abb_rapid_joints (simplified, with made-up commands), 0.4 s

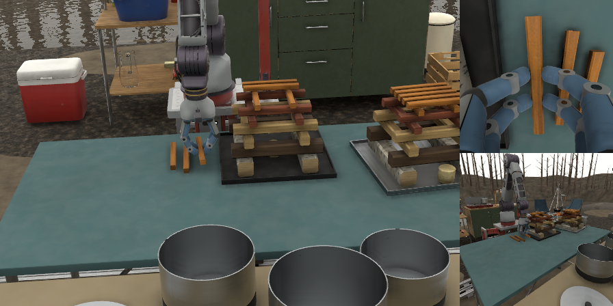R joints 5 21 140 2 19 80, 649 -29 44, 0 1 -100, 6 -100 -1, 10, tips 18 -13 145, 18 13 146, -18 14 146, -18 -12 146. Torso joints 357. Base. Camera 2272 8 820, -90 2 -44, 5 100 -4
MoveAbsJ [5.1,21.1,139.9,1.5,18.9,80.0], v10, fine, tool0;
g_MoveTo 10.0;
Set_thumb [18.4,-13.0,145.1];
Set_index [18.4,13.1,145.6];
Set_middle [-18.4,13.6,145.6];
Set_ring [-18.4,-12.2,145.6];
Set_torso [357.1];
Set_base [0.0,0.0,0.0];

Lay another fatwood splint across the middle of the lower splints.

MoveAbsJ [5.6,11.3,136.4,7.3,34.3,59.6], v200, fine, tool0;
g_MoveTo 0.0;
Set_thumb [18.3,-4.0,142.2];
Set_index [18.4,-0.5,139.8];
Set_middle [-18.4,-1.4,139.6];
Set_ring [-18.4,2.2,139.0];
Set_base [0.0,0.2,0.0];
